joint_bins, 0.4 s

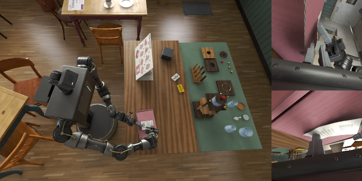R joints 73 13 -85 44 -57 21 34, 661 -56 879, 4 65 -76, -100 4 -1, 0. L joints 13 -7 -57 83 44 -16 -86, 569 -72 884, 97 -23 -12, 13 2 99, 14. Torso joints 783. Base. Camera 490 -303 2249, -1 38 -92, 99 14 4

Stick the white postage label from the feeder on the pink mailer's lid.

128 128 128 129 128 127 128 0 121 128 114 140 145 126 118 33 128 128 128 128
